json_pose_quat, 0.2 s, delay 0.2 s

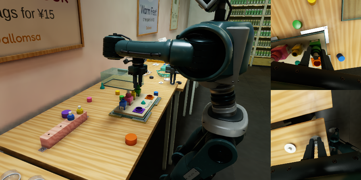R 307 -409 869, 0 0 -100, -99 -11 0, 10. L 410 -47 936, 1 0 -100, -31 -95 0, 27. Base. Camera -37 808 1283, 44 -82 -36, -88 -48 1
{"right": {"position": [0.307, -0.409, 0.869], "rotation": [0.000, -0.746, 0.667, 0.001], "gripper": 0.010}, "left": {"position": [0.410, -0.047, 0.936], "rotation": [0.001, -0.988, 0.155, -0.002], "gripper": 0.027}, "base": [0.000, 0.000, 0.000]}

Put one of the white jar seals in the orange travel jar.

{"right": {"position": [0.307, -0.409, 0.868], "gripper": 0.007}, "left": {"position": [0.410, -0.048, 0.934], "rotation": [0.001, -0.829, 0.560, -0.003], "gripper": 0.022}}
